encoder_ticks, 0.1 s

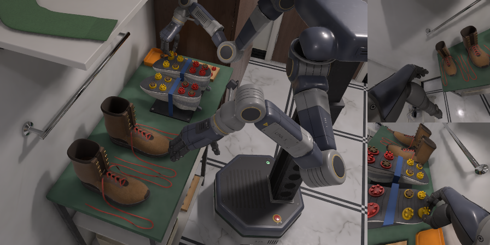R joints -8 38 50 84 8 -103 -77, 517 -293 187, 0 0 -100, 75 67 -1, 16, tips 15 30 124, 24 62 126, 6 61 125, -10 42 56, -22 42 51. L joints 89 70 -51 105 75 -95 3, 403 441 411, 0 0 -100, -100 0 0, 96, tips 15 12 123, 21 -106 124, 4 -106 125, -13 -107 122, -28 -104 102. Torso joints 709. Base. Camera 426 972 1144, 1 -65 -76, -100 -3 1
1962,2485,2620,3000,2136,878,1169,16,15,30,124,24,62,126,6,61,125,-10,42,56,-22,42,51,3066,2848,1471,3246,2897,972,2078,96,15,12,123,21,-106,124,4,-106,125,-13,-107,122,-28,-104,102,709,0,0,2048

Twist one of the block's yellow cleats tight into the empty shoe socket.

1961,2479,2622,2993,2140,889,1165,1,16,42,121,22,55,123,6,55,123,-11,42,56,-21,42,51,3066,2848,1471,3246,2897,972,2079,96,15,12,123,21,-106,124,4,-106,125,-13,-107,122,-28,-104,102,709,0,0,2048
